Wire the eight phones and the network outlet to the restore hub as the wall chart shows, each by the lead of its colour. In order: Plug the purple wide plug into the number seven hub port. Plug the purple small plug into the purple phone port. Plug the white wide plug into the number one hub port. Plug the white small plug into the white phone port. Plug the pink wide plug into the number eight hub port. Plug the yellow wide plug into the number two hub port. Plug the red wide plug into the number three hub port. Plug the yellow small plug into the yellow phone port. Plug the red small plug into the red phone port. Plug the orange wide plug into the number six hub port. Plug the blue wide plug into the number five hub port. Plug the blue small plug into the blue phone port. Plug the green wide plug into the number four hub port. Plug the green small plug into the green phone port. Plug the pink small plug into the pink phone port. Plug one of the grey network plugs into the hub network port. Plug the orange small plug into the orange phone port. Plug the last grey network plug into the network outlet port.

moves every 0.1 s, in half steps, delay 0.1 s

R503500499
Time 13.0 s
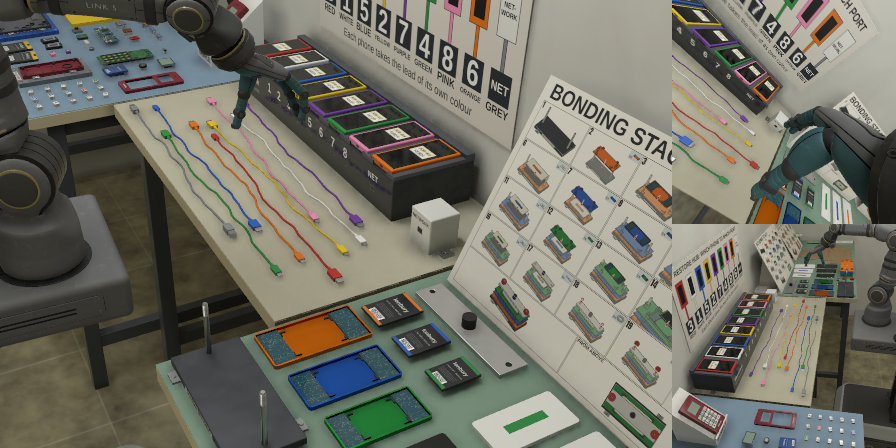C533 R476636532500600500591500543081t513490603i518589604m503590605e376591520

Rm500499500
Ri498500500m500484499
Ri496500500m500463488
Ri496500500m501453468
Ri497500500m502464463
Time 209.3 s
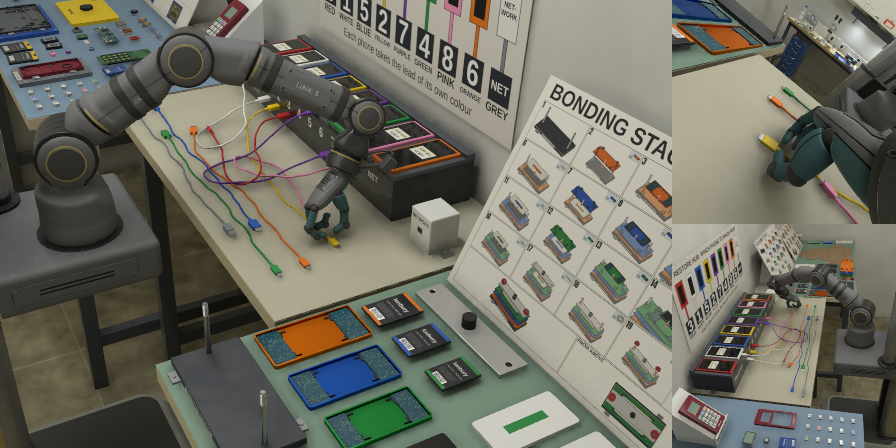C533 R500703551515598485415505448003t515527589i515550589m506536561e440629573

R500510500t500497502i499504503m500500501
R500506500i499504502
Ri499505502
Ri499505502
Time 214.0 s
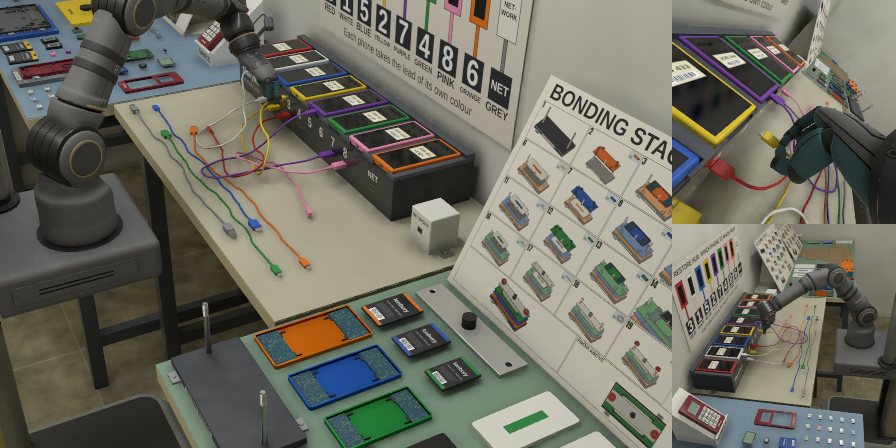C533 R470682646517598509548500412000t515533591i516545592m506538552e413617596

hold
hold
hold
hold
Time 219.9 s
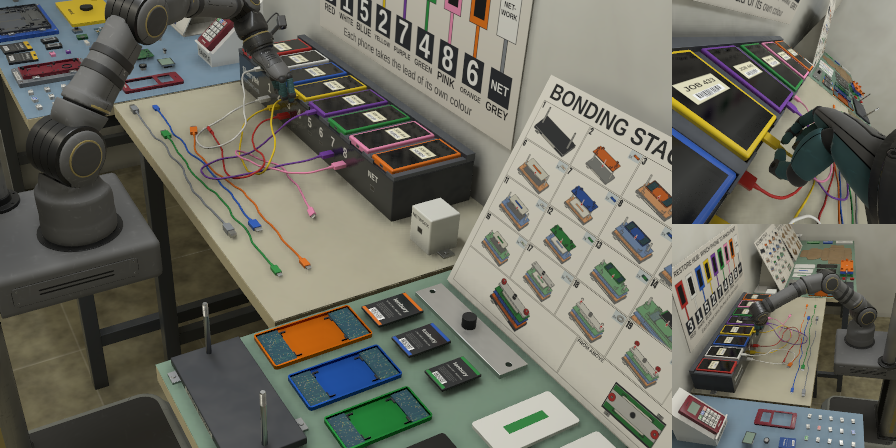C533 R475682649517598510548501412006t514526590i515553591m506537558e415621599

Rt500499500
Rt500502500
Ri500499500
R496492495
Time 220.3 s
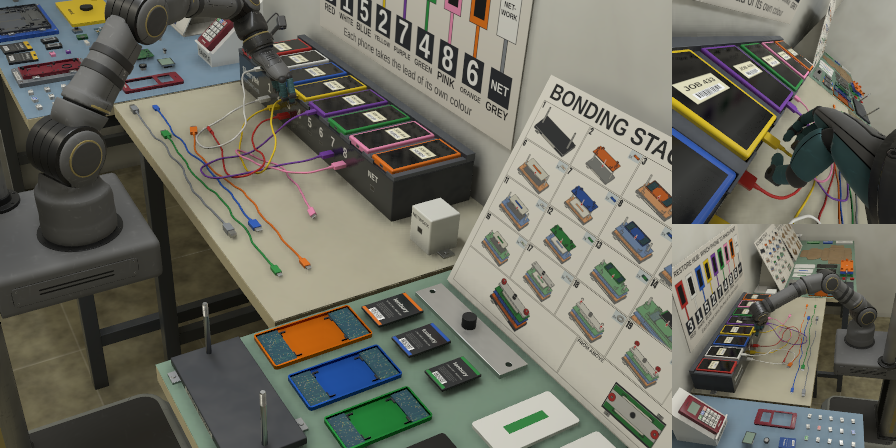C533 R475682649517598510548501412012t515522590i514556591m506537563e415620599

R485476490
R469464485500492500500
R453464485500472500500
R443480487500448500500
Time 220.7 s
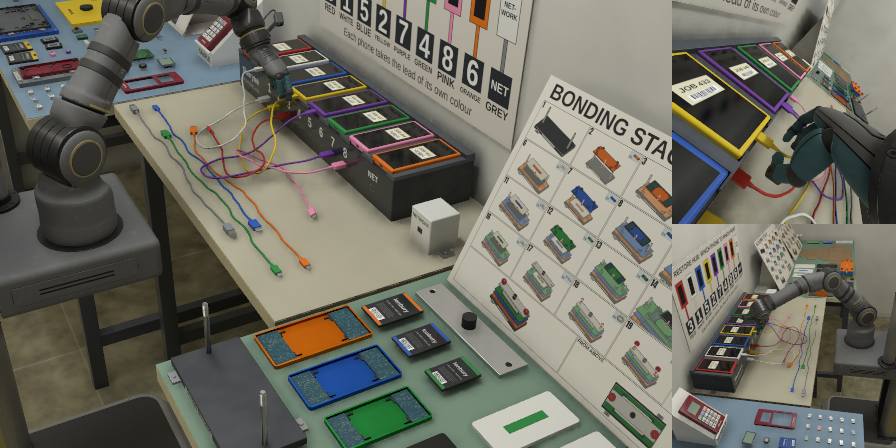C533 R472678648517598510550501413011t515523590i514556591m506537563e412616595

R440502492502432501500
R443520496502424501500
R443532500503420502500
R444536501503418504500
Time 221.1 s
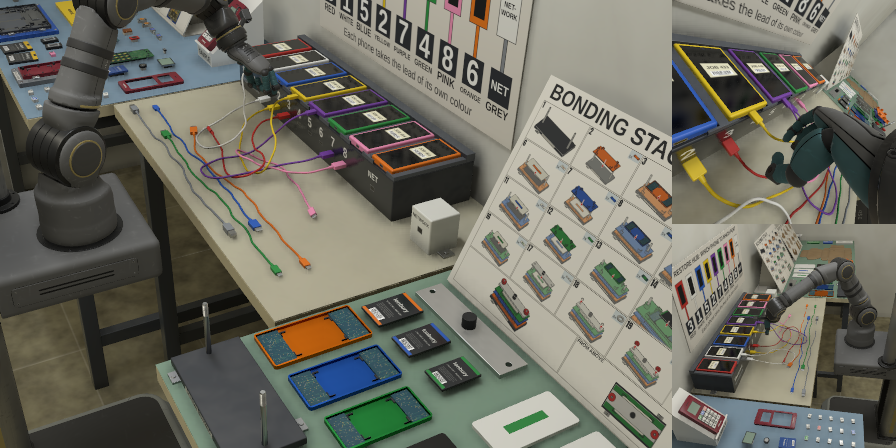C533 R463678647512598516576501435011t515523590i514556591m506537563e405609587

R443538503503418504500
R444540501501420503500
R443542503501420503500
R442544505501418503500
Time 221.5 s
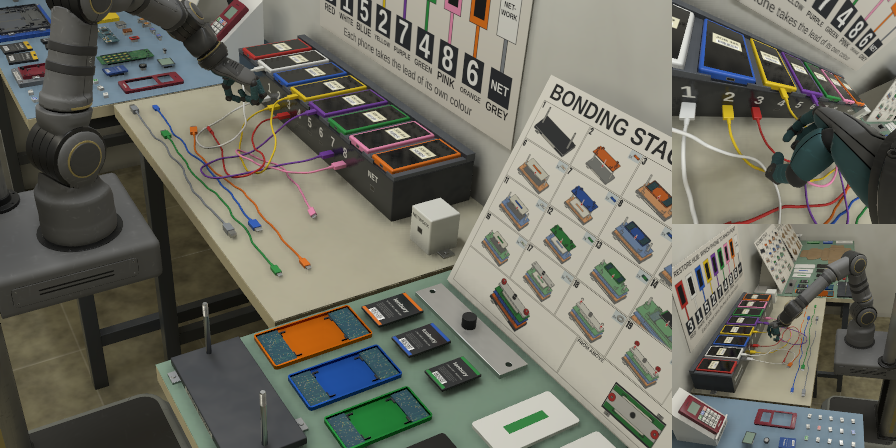C533 R453685648502598520597503477011t515523590i514556591m506537563e398604577

R442544505501418503500
R443544503501424503500
R448540503501438503500
R460532503501456503500
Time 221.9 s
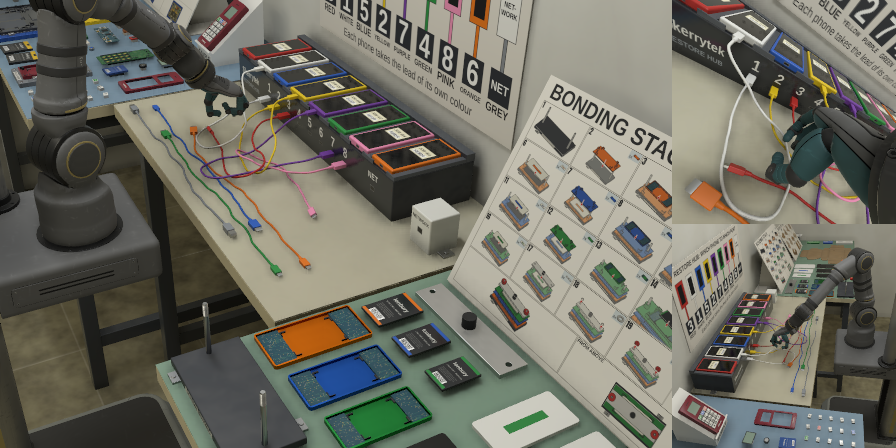C533 R443692648491598518597504525011t515523590i514556591m506537563e394602572

R476520503501474503500
R490510501
R497504501
hold
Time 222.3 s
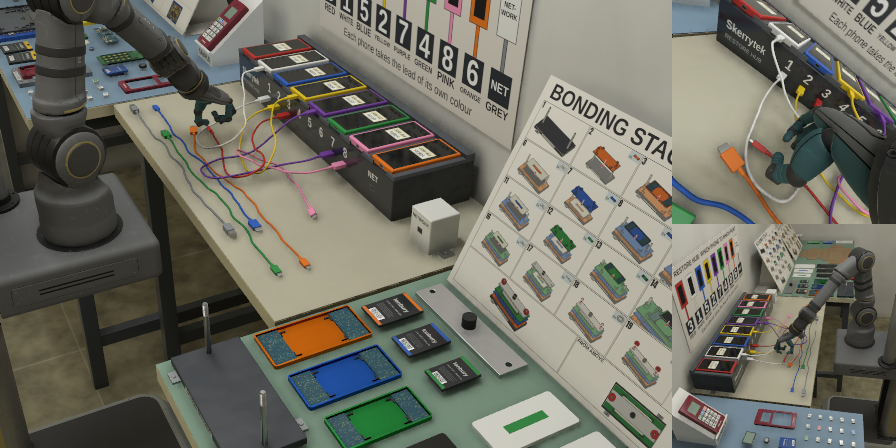C533 R437697649487598516590505544011t515523590i514556591m506537563e393602571

hold
hold
R501514503i500499500
R501526507t500504500i501495500
R501526507
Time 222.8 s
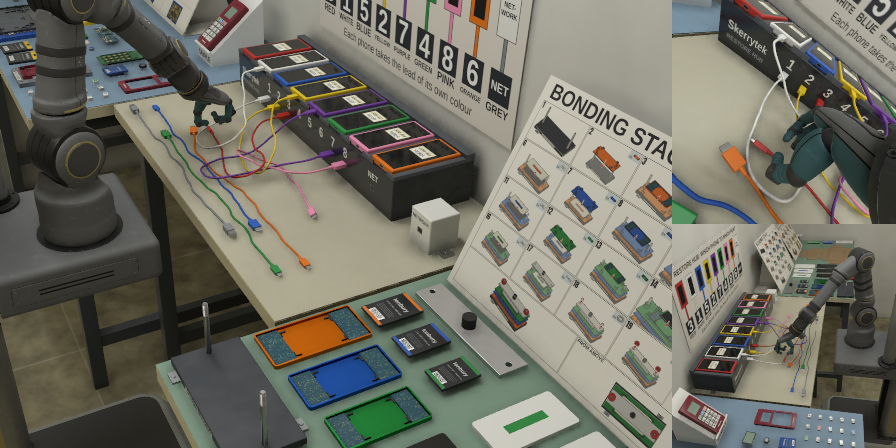C533 R437698649486598516590505544010t515523590i514555591m506537563e395603573

Rt500504500i501495500
Ri500495500
Rt500502500
Rt500502500
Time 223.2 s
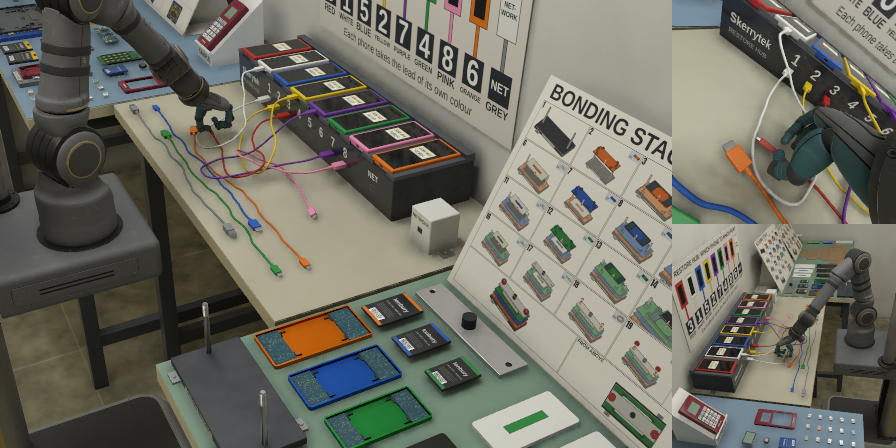C533 R437701650486598516590505544003t515528590i515549592m506537563e396603574

Rt500502500
Rt500503500
Rt500504498i501495498m500500499
Rt500501500i500499500
Rt500506497i501494497m500500498
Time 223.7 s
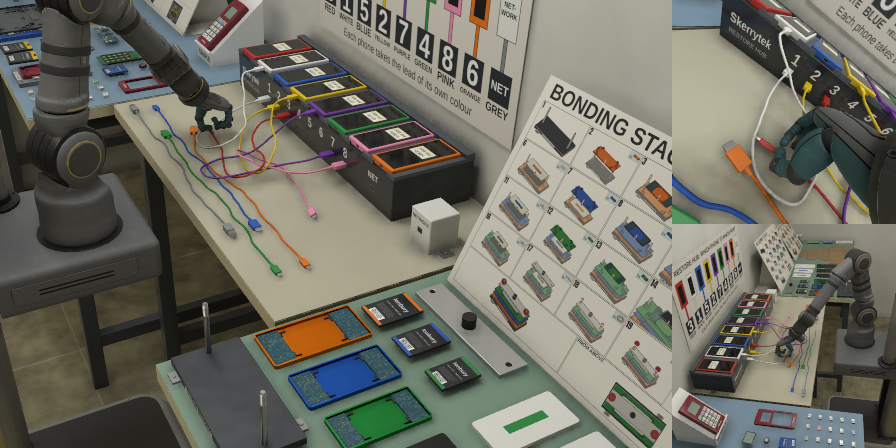C533 R437701650486598516590505544000t515531590i516545591m506537562e396603574

R503500499t500500501i500502501m499500500
R503502499
R503506499m500500501
R501510498
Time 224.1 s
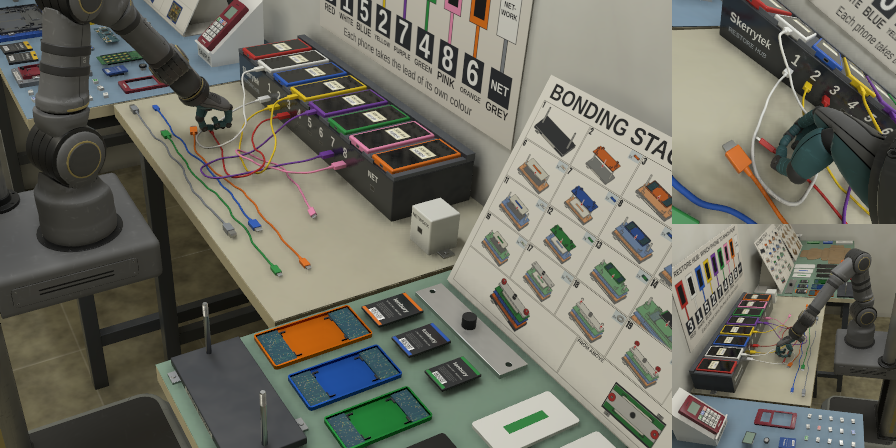C533 R437701650486598516590505544000t515533590i516546591m505537562e396603574

R499514497
R499514497
R497512496
R497510498
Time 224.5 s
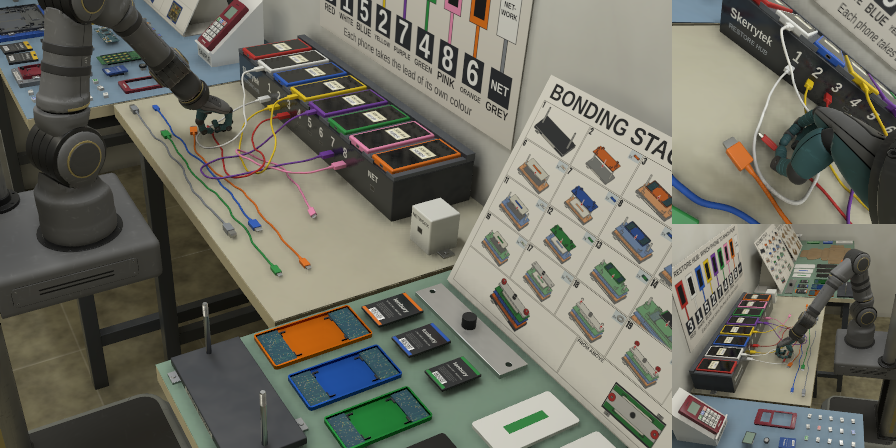C533 R437702650487598517590505544000t515533589i516547591m505537562e396603575

R495508497
R495508497t499498503
R495508497
R493504496
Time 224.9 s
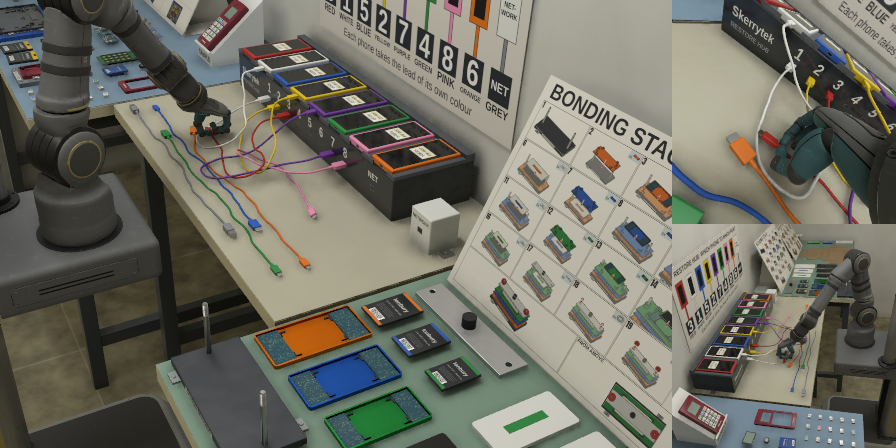C533 R436704649486598517590505544000t515532590i516547592m505537562e396603575

R491502495t500500501
R491502495i499500500
hold
hold
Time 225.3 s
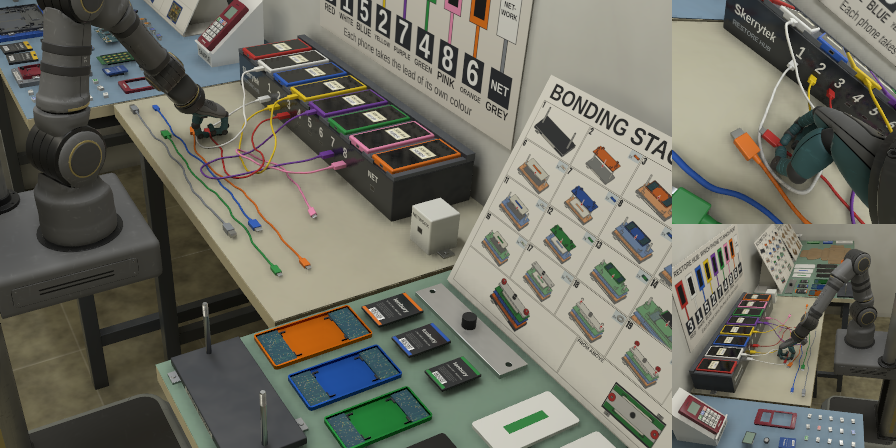C533 R434704648487598517590505544000t515533591i515548592m506537562e396603575

Rt500498501
hold
hold
Rt500504500
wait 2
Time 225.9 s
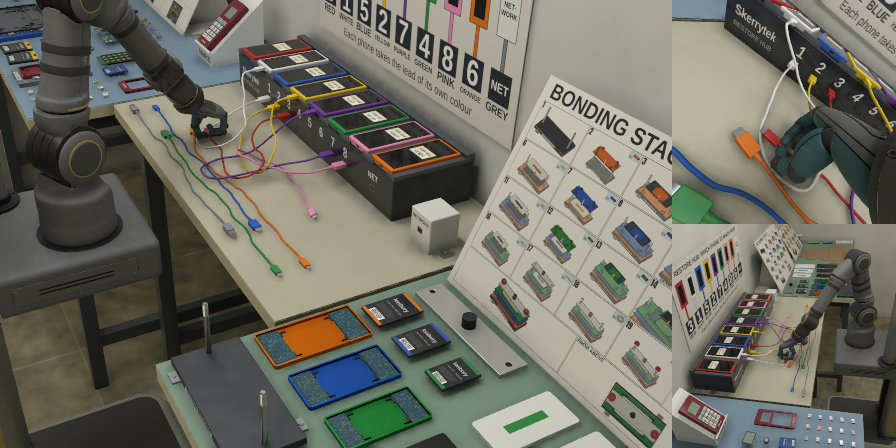C533 R434704648487598517590505544000t515533591i515548592m506537562e396603575

Rt501503498i501495498
Rm500500499
Rm500500498
Rt500503498
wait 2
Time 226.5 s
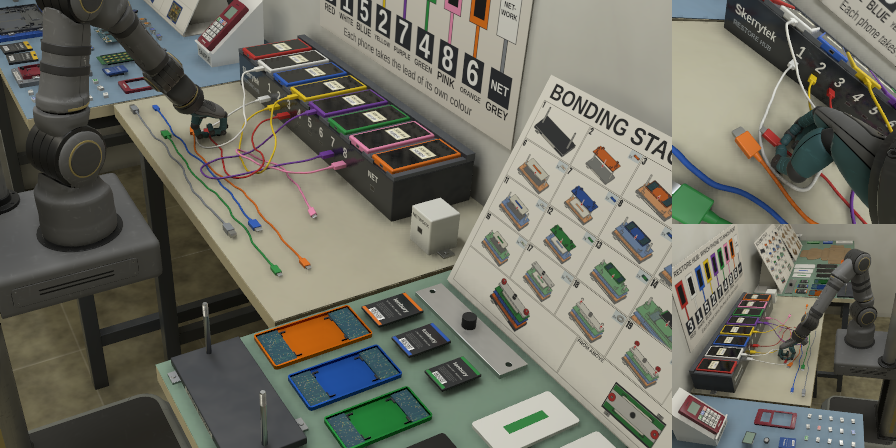C533 R434704648487598517590505544000t515534590i516547591m506537560e396603575

R500498500
R500492500
R500480500
R500470500m500500499
R503464499
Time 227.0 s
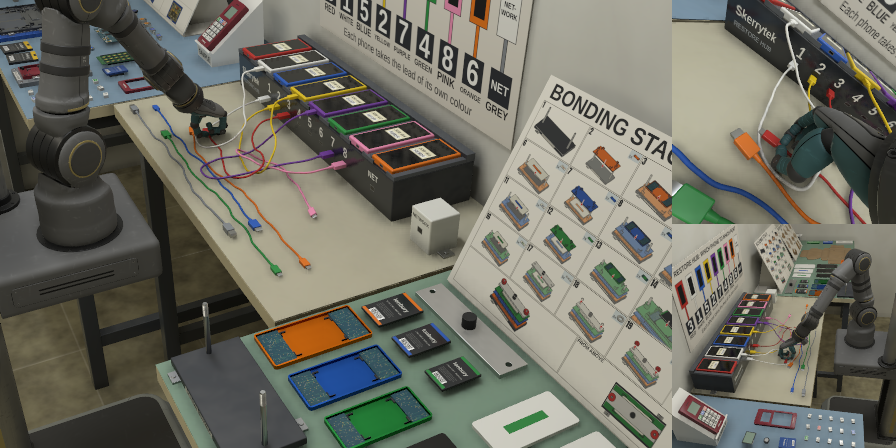C533 R434703648486598516590505544000t515534590i516547591m506537560e395603574

R503468499m500500498
R503476499
R500484500
hold
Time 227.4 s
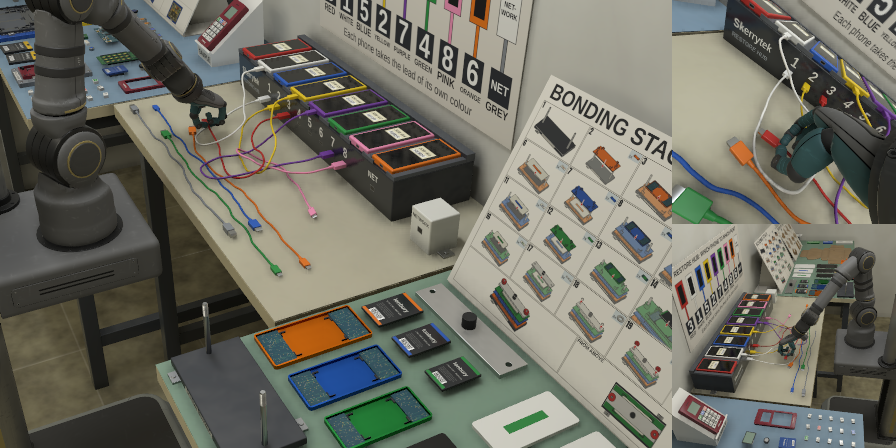C533 R434698648486598517590505544000t515534590i516547591m506537558e393602571

hold
hold
R505498496500518500500
R505496491500536500500
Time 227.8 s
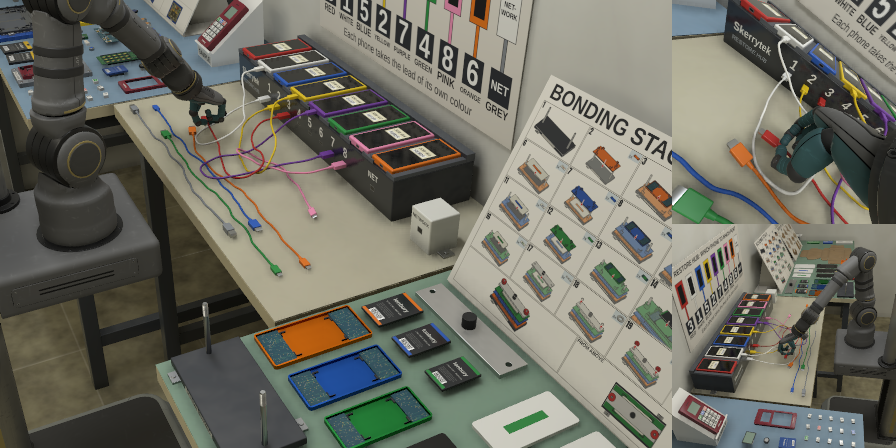C533 R434697648486598516590505544000t515534590i516547591m506537558e392602570

R506492490500554500500
R504490489500566500500
R507488488500572500500
R507488488500572500500
